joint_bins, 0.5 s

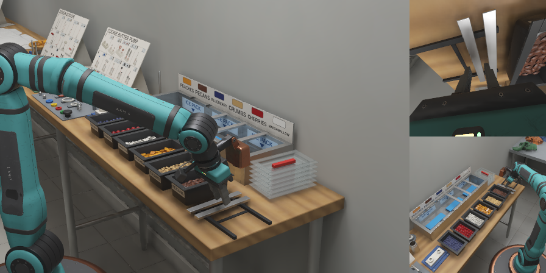R joints -12 -5 115 18 59 -57, 610 172 47, 16 30 -94, -88 48 0, 29. Camera 1153 -1058 782, -40 83 -38, 90 43 -1

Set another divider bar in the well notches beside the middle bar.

128 130 134 129 121 125 67
